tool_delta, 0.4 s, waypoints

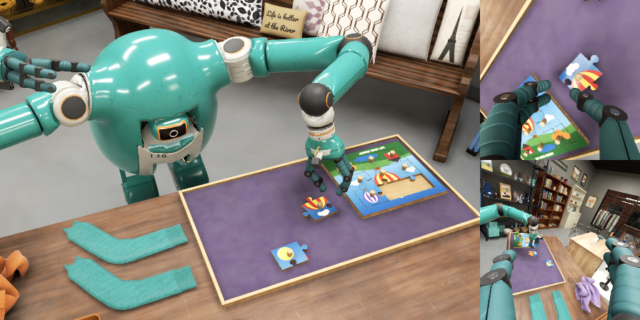R -323 434 752, 98 12 -13, -8 -36 -93, 126, tips 0 -75 146, 12 74 147, -12 74 147. L 209 791 820, 23 96 -16, -88 28 39, 27, tips 0 23 146, 12 -21 146, -12 -21 147. Base. Camera 873, -1 65 76, 100 2 0

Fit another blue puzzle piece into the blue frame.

R500500500500500500500 L517526515475492491501t500500500i500500500m500500500 B500500500
